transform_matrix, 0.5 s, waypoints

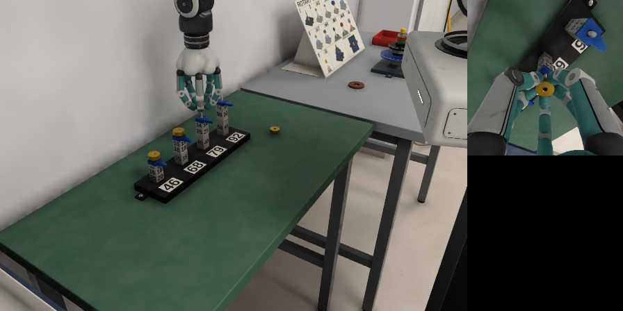R 604 -193 149, 1 -1 -100, -81 59 -1, 22, tips 0 -18 147, 17 -5 146, 11 16 147, -12 16 146, -18 -6 147. Base. Camera 295 741 599, 20 -83 -53, -97 -22 -2
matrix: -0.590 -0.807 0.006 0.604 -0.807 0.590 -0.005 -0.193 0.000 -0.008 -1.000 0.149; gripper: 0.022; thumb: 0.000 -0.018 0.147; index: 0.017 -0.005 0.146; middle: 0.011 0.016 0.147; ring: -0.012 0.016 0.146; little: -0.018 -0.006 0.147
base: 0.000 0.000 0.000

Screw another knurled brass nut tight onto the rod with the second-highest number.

matrix: -0.591 -0.807 0.006 0.604 -0.807 0.590 -0.005 -0.194 0.000 -0.008 -1.000 0.133; gripper: 0.007; thumb: 0.000 -0.002 0.138; index: -0.003 0.000 0.134; middle: -0.004 -0.001 0.135; ring: 0.002 0.000 0.133; little: 0.007 0.000 0.132
